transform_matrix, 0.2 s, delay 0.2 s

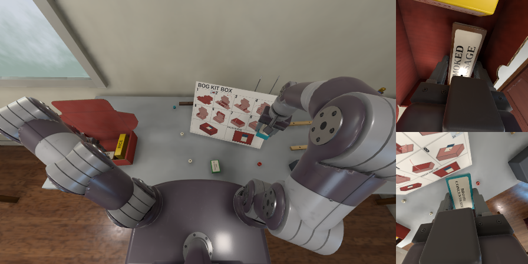R 344 -287 221, 9 -3 -100, -47 -88 -2, 49. L 305 524 25, 0 0 -100, -100 -7 0, 63. Base. Head 0 57. Camera 11 1 722, 54 0 -84, 0 -100 0
right matrix: 0.880 -0.467 0.093 0.344 -0.466 -0.884 -0.030 -0.287 0.097 -0.017 -0.995 0.221; gripper: 0.049
left matrix: 0.067 -0.998 -0.002 0.305 -0.998 -0.067 -0.002 0.524 0.002 0.002 -1.000 0.025; gripper: 0.063
base: 0.000 0.000 0.000
head: 0.001 0.995

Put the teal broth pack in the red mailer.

right matrix: 0.879 -0.467 0.095 0.344 -0.466 -0.884 -0.030 -0.286 0.098 -0.018 -0.995 0.221; gripper: 0.047
left matrix: 0.067 -0.998 -0.003 0.306 -0.998 -0.067 -0.003 0.524 0.003 0.003 -1.000 0.034
